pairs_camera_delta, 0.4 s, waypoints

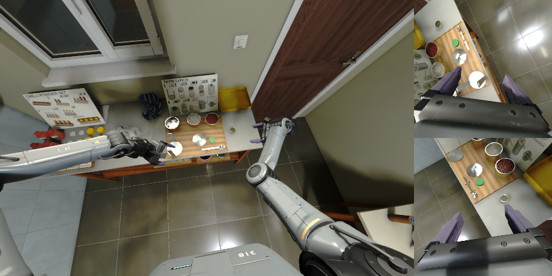R 291 -25 860, -61 13 79, 25 -90 35, 94. L -212 91 745, 39 25 88, -45 89 -6, 94. Base. Camera 1049, 0 -38 -93

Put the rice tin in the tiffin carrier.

R: position x=+0 y=-1 z=+0 | L: position x=+0 y=+0 z=+0 | base forward=+17 left=-23 turn_left=+7.0
